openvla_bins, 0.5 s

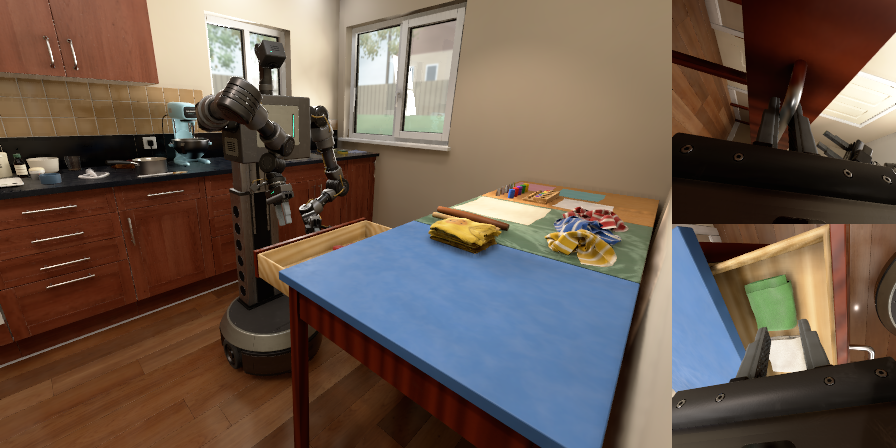R -179 -10 1108, 22 97 -3, -64 17 75, 33. L -73 63 1367, 25 41 -88, 9 -91 -40, 12. Base. Camera 1266, 2 -94 -33

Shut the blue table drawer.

126 119 116 127 125 124 78 154 137 103 128 128 128 0 128 128 128
